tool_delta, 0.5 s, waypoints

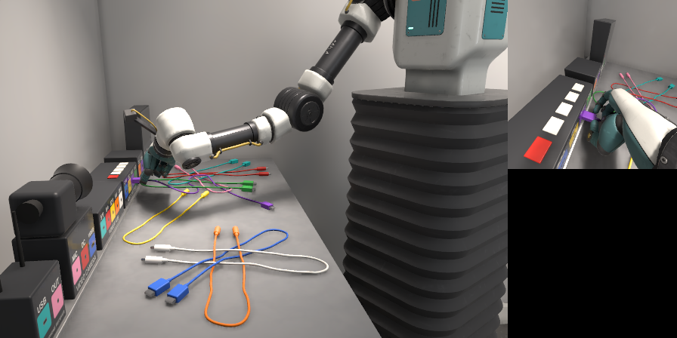R -291 311 1007, -48 88 -1, -9 -4 100, 3, tips 14 39 103, 17 70 108, 6 45 63, -10 43 56, -22 42 51. Base. Camera 1132, 0 26 96, 100 0 0

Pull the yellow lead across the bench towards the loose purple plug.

R498456450516482469507t502491503i500496500m500499508r500497505l500498504 B500500500
